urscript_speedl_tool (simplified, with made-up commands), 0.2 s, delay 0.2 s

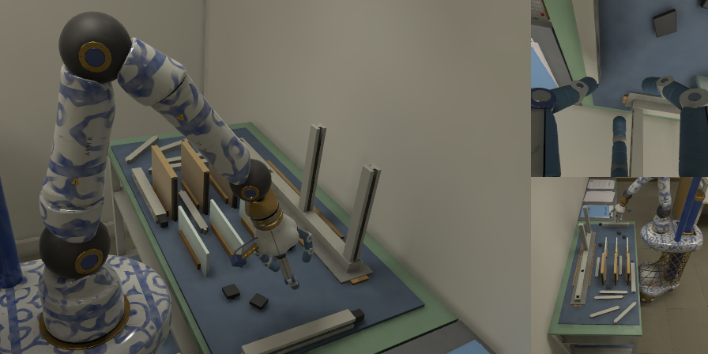R 114 665 749, 40 90 14, -11 -10 99, 60, tips 0 -38 146, 33 19 146, -33 19 146. Base. Camera 818, 5 51 86, 100 -9 0

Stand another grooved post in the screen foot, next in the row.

speedl(in_tool([0.032, -0.098, 0.127, -0.13, 0.46, -0.66]), a=5)
rq_move(147)
set_thumb([0.000, 0.000, 0.000])
set_index([0.000, 0.000, 0.000])
set_middle([0.000, 0.000, 0.000])
set_base([0.000, 0.000, 0.00])
